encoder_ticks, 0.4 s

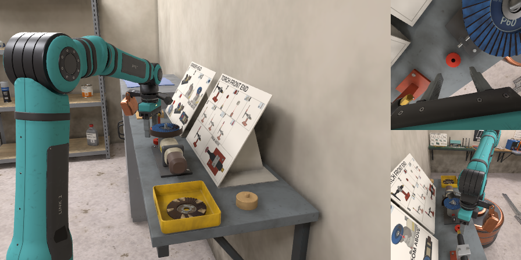R joints -67 7 98 0 75 -89, 319 611 49, 0 0 -100, -40 -92 0, 64. Camera 316 -582 445, 14 94 -31, 99 -15 0
1285,2130,3161,2049,2902,1032,64

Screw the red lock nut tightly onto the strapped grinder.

1291,2130,3162,2044,2899,1073,54
